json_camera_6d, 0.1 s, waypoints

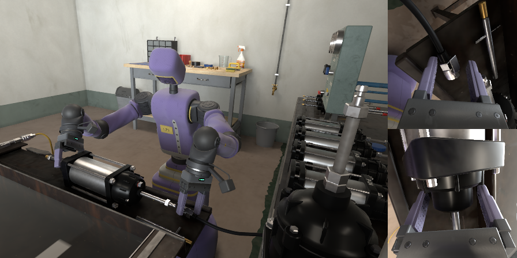R -383 112 708, 12 93 -36, -35 -30 -89, 68. L -11 198 568, -24 97 3, -81 -18 -55, 41. Camera 408, 4 -94 -35
{"right": {"position": [-0.383, 0.112, 0.708], "rotation": [0.930, -0.227, -0.288, -0.347, -0.298, -0.889], "gripper": 0.068}, "left": {"position": [-0.011, 0.198, 0.568], "rotation": [0.530, 0.156, -0.833, -0.815, -0.179, -0.552], "gripper": 0.041}}

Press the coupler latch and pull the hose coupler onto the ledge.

{"right": {"position": [-0.392, 0.073, 0.725], "rotation": [0.929, -0.223, -0.294, -0.352, -0.298, -0.887], "gripper": 0.068}, "left": {"position": [0.000, 0.157, 0.564], "rotation": [0.535, 0.159, -0.830, -0.809, -0.187, -0.557], "gripper": 0.041}}
